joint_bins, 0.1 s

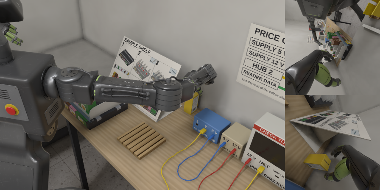R joints 93 91 -106 68 137 -51 -109, 440 -625 136, 40 -27 -87, 55 83 0, 65, tips 15 7 125, 24 86 126, 7 86 125, -10 40 66, -21 39 59. L joints 83 71 -69 87 136 -82 -122, 478 305 287, 54 -38 -75, 57 82 -1, 69, tips 15 -5 124, 24 -89 125, 6 -89 125, -10 -40 66, -22 -39 60. Torso joints 473. Base. Camera -616 -603 887, 78 17 -61, 21 -98 0

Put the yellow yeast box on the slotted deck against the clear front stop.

124 127 125 127 136 131 120 153 128 130 128 128 126 128 128 126 128 128 128 128 128 128 128 128 128 128 128 128 128 128 184 128 128 128 128 128 128 128 128 128 128 128 128 128 128 128 128 128 128 128
